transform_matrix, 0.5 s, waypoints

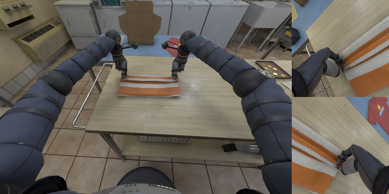R 661 -145 903, -47 0 -88, 88 0 -47, 2, tips 15 37 124, 23 53 125, 4 53 124, -10 43 56, -22 42 51. L 655 171 902, -47 0 -88, -88 0 47, 0, tips 16 -38 124, 23 -53 125, 7 -52 124, -10 -43 56, -22 -42 51. Base. Head 3 50. Camera 127 4 1337, 64 3 -77, 5 -100 0
right matrix: 0.002 0.883 -0.469 0.661 1.000 -0.001 0.001 -0.145 0.000 -0.469 -0.883 0.903; gripper: 0.002; thumb: 0.015 0.037 0.124; index: 0.023 0.053 0.125; middle: 0.004 0.053 0.124; ring: -0.010 0.043 0.056; little: -0.022 0.042 0.051
left matrix: -0.001 -0.883 -0.470 0.655 -1.000 0.001 0.000 0.171 0.000 0.470 -0.883 0.902; gripper: 0.000; thumb: 0.016 -0.038 0.124; index: 0.023 -0.053 0.125; middle: 0.007 -0.052 0.124; ring: -0.010 -0.043 0.056; little: -0.022 -0.042 0.051
base: 0.000 0.000 0.000
head: 0.054 0.874

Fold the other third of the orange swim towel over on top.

right matrix: 0.001 0.911 -0.413 0.652 1.000 0.000 0.002 -0.146 0.002 -0.413 -0.911 0.908; gripper: 0.058; thumb: 0.015 0.010 0.124; index: 0.024 0.082 0.126; middle: 0.006 0.083 0.125; ring: -0.010 0.040 0.066; little: -0.021 0.040 0.059
left matrix: -0.001 -0.910 -0.414 0.646 -1.000 0.002 -0.004 0.172 0.004 0.414 -0.910 0.908; gripper: 0.057; thumb: 0.015 -0.011 0.125; index: 0.024 -0.083 0.125; middle: 0.006 -0.083 0.126; ring: -0.010 -0.041 0.062; little: -0.021 -0.039 0.060
